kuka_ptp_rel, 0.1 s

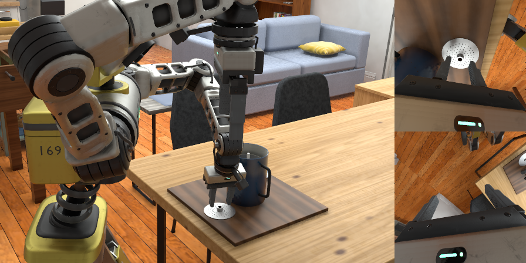R joints 13 136 22 107 -34 103 -152, 268 -301 1242, 0 0 -100, 0 100 0, 110. L joints 86 43 -116 118 -107 80 0, 337 208 800, -5 24 -97, -98 -19 0, 42. Torso joints 395. Base. Camera 146 -1031 1507, 9 93 -36, 100 -8 2

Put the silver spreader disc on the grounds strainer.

L: PTP_REL {A1 -0.64, A2 -0.16, A3 -0.26, A4 -0.48, A5 -0.63, A6 -0.49, A7 0.03}
